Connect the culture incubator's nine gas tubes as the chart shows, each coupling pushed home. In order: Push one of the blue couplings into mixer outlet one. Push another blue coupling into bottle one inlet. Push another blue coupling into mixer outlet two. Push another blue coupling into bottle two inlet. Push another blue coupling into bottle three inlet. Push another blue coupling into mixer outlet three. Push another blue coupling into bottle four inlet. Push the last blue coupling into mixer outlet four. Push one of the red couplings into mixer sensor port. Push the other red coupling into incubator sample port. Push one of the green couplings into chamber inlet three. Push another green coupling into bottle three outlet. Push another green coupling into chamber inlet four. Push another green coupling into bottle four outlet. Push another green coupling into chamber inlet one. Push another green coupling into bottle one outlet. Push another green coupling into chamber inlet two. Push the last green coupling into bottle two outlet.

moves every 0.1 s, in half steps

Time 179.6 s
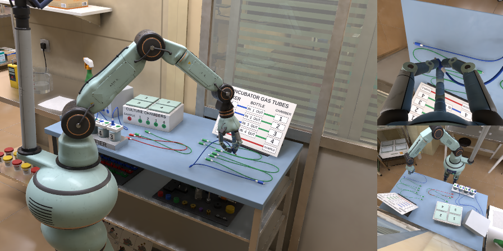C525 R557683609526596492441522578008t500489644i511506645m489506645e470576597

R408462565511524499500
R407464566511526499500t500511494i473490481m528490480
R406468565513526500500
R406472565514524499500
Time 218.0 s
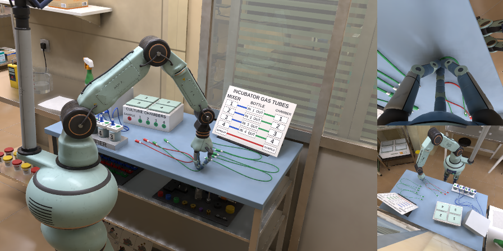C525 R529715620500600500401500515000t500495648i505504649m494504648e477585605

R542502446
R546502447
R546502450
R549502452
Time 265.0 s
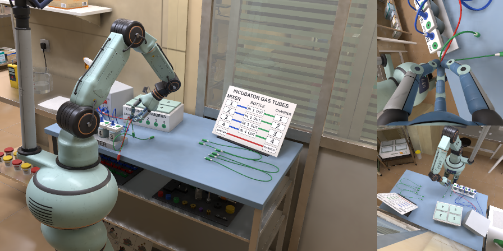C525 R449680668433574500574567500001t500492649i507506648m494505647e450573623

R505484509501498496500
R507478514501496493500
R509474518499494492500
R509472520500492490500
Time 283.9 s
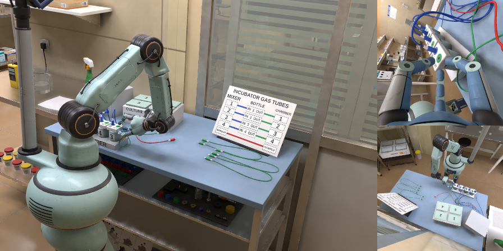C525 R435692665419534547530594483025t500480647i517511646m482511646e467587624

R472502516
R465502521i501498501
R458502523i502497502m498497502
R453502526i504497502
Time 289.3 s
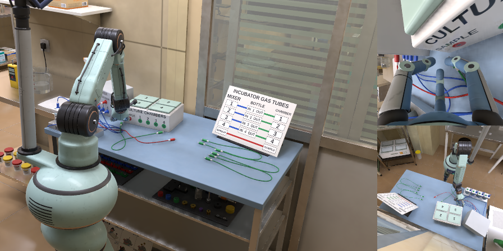C525 R423707729484564575512577437022t500481647i516510646m484509647e427587649

R505510497
R505510497
R507508498498500499500
R507508498
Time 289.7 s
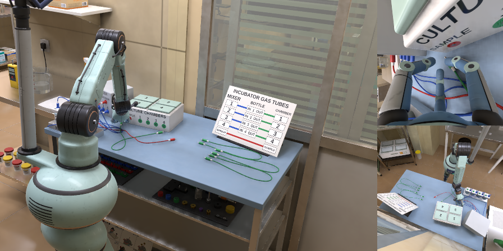C525 R424709729484564575513577437022t500481647i516510646m484509647e428589650

R505508497
R505510497
R505510497
R504510498
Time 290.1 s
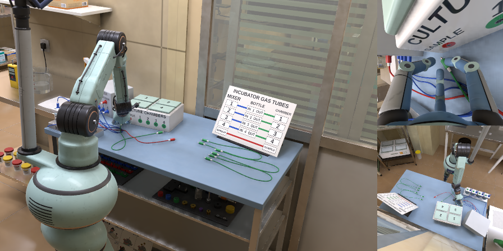C525 R425711728484564575513576437022t500481647i516510646m484509647e429590651

R501510498
R500510500
R500508500
R500506500
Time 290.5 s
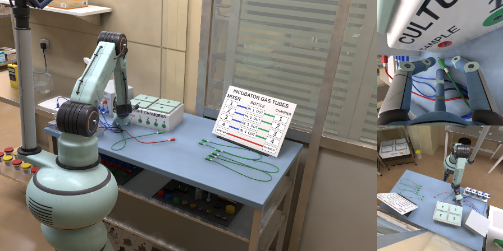C525 R425713728484565575513576437022t500481647i516510646m484509647e430592652

hold
hold
Rt500503500i497498500m504498499
Rt500505500i496498500m505497499
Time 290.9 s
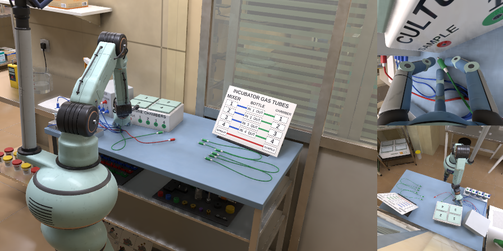C525 R425714728484564575513576437021t500481647i516509646m484509647e430592652

Ri496498500m505497500
Rt500505500i496497500m504498500
Rt500505500i500499500m500501500
Rt500505500m500501500
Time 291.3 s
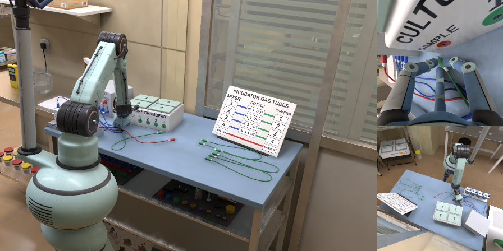C525 R425714728484565575513576437011t500488647i513507647m488507647e430592652

Rt500505500i500501499
Rt500505500i500501500
Rt500505500
Rt500501499i497499499m504498498
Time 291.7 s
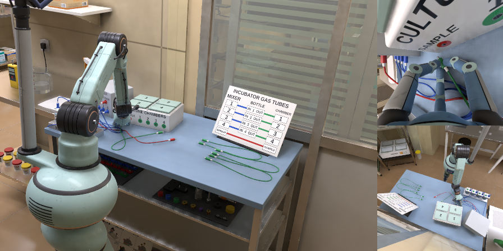C525 R425714728484564575513576437009t500494647i514508647m487508647e430592652

Rt500503497i493496496m508495496
Rt500505496i489494494m512493494
Ri489494494m511494494
hold
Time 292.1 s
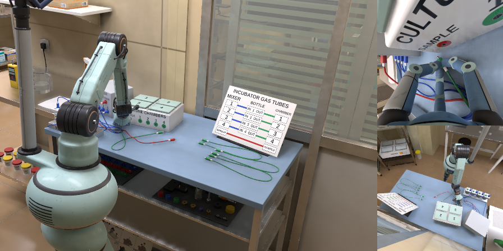C525 R425714728484565575513576437003t500496644i512505645m490505646e430592652

hold
hold
hold
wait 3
R500488490501494498500
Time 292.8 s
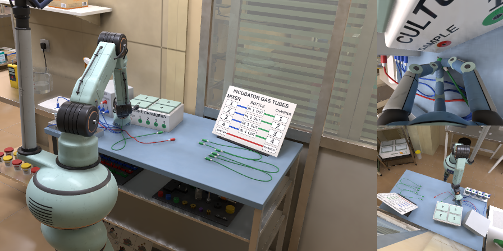C525 R425714728484564575513576437002t500496644i511504645m490504646e430592652

R501476477501488498500
R501472470500484500500
R501476467499482502500
R501480464499480502500
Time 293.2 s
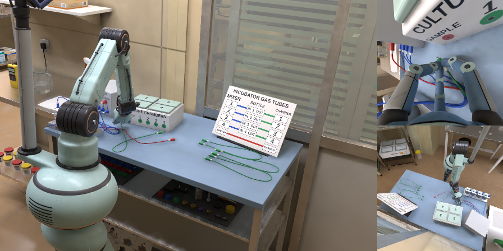C525 R425708721475564572521576439002t500496644i511504645m490504646e432587647

R500482462500478500500i491498496
R500482459500476500500
R500486456500474500500
R500488456499474502500
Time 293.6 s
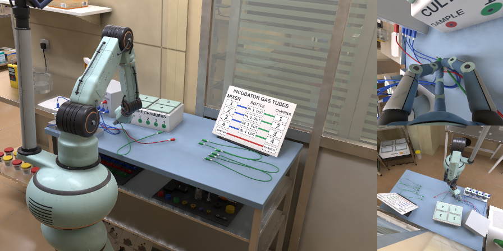C525 R425705712463565567532576444002t500496644i511504645m490504646e437583642

R500492453499472502500
R500496453500472500500t500504498i491497496
R500498453500472500500
R500502453499472502500
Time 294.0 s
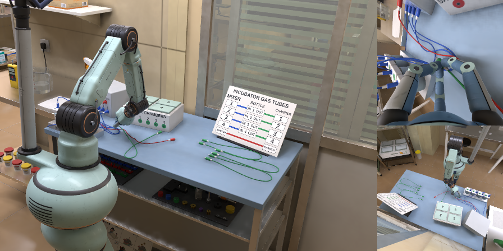C525 R424704701450565558543576452001t500497644i511504645m490504646e441582639

R500508456499474502500
R500512456500474500500
R499514458500474500500
R499516458499474502500
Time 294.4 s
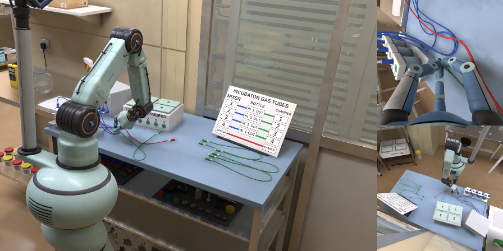C525 R424706691440565547551576461001t500497644i511504645m490504646e446583638

R500518462499476502500
R499520466500480500500
R498522467500480500500
R500524472500482500500
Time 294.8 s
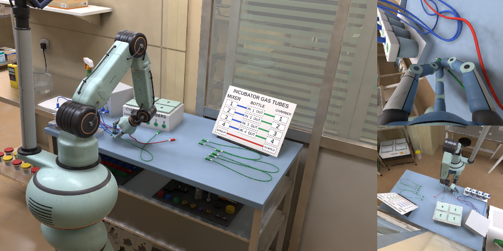C525 R424711683433565537557576469001t500497644i511504645m490504646e450587639

R501526477500486500500
R499516486500492500500
hold
R500500500t500499499i495499497m506498496
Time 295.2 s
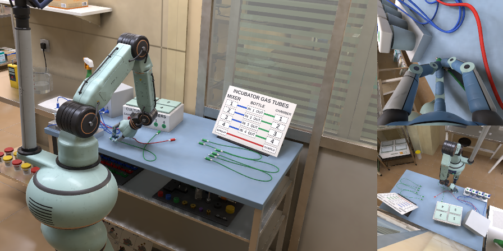C525 R424714681432565534558576472001t500497644i511504645m490504646e452590640

Rt500489502i502504500m498503500
Rt500484502i507506501m492506501
Rt500485503i508507502m491506502
Rt500491501
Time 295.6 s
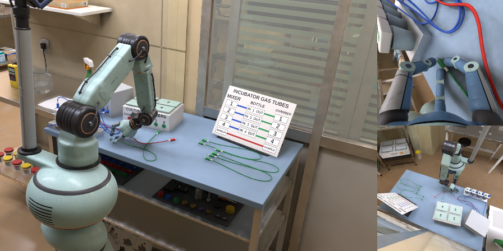C525 R424714681432565534558576472022t500481647i517509646m484509646e452590640

Ri503502501m497502501
Rm499501500
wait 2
R500498500
hold
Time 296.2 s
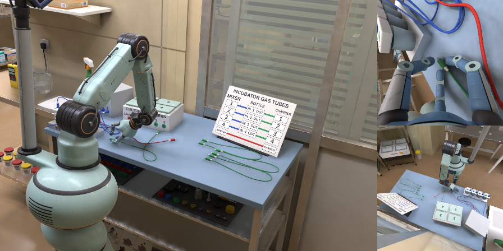C525 R424713681432565534558576472026t500479647i519510647m482511647e452590640

R500498500
R500494500
R500490500
R500484500
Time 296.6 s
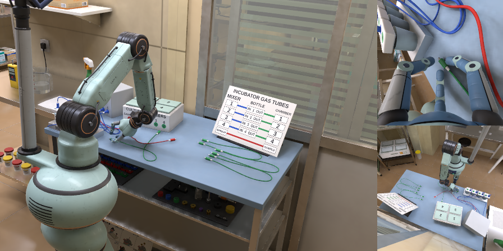C525 R424712681432565534558576472026t500479647i519510647m482511647e452589639

R500478500
R500474500
R500472500
R500472500
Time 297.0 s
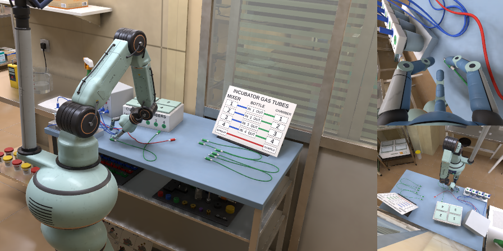C525 R424706681432565534558576472026t500479647i519510647m482511647e450584636

R500474500
R500484500
hold
hold
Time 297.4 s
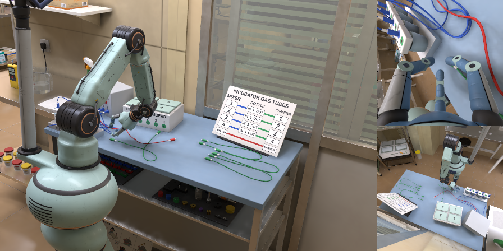C525 R424703681432565534558576472026t500479647i519510647m482511647e449582635

R500494500503492500500
R501488498505484497500
R503482497509476495500
R503480497514470493500
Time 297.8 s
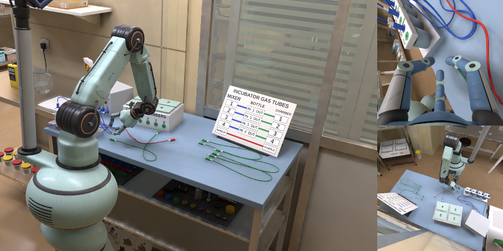C525 R424700680429565528563576484026t500479647i519510647m482511647e448581634

R507476498519460492500
R511474496520454491500
R517478496520452491500
R521480496520448491500
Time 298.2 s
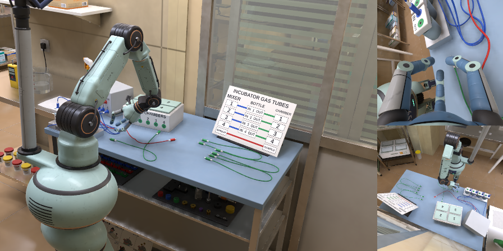C525 R427695678427567513568571519026t500479647i519510647m482511647e447579633

R525484497522448489500
R527488499522448489500
R528492497519448490500
R533494498519448490500
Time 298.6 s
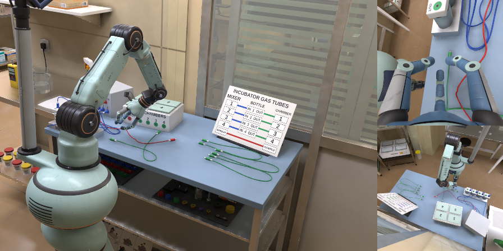C525 R433693677431572496559560555026t500479647i519510647m482511647e447580634

R535496498520448491500
R535498498519448490500
R536498501518448491500
R537498502518448491500
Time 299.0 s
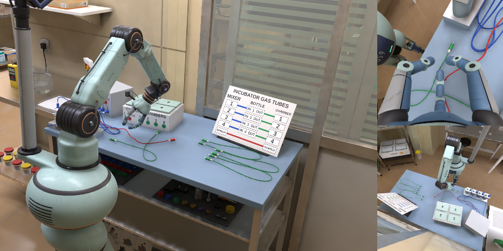C525 R441692677440578481535546581026t500479647i519510647m482511647e446582636

R540500502519446490500
R538500500518448491500
R540500502518448491500
R542500503516446490500
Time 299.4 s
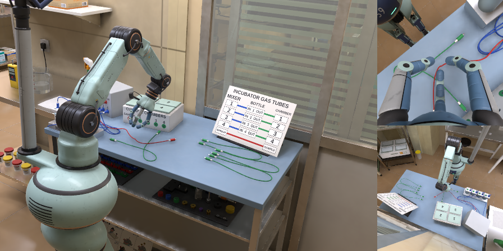C525 R451692677456585472502532595026t500479647i519510647m482511647e445583638

R540500505516446490500
R540502505515448491500
R543502504515446491500
R545502506515446491500
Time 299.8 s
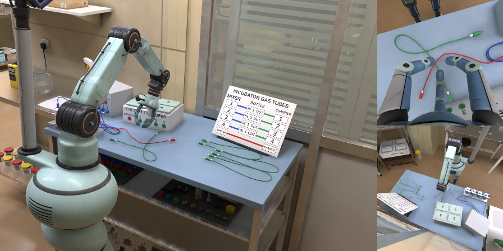C525 R460693678473591467465523591026t500479647i519510647m482511647e444583639

R543502507515446491500
R543504507515446491500
R543504507515446491500
R542504509513446490500
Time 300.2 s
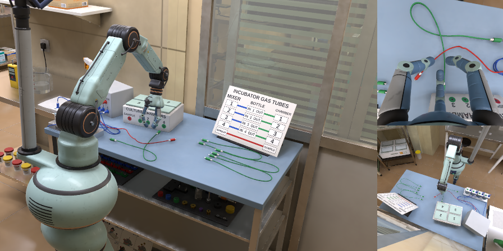C525 R471694679492595471433516572026t500479647i519510647m482511647e443582638

R542506509513444490500
R539510509512446492500
R539512509512446492500
R539514509512446492500
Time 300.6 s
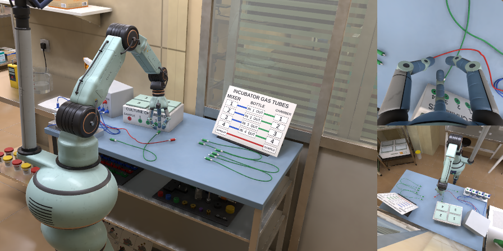C525 R480696682508598479410516540026t500479647i519510647m482511647e443580637

R536516509512446492500
R532520508512444492500t500501500i499500500
R528524507512446492500t500504499i495497498m505497498
R523528506509450492500t500503500i497499500m503498500
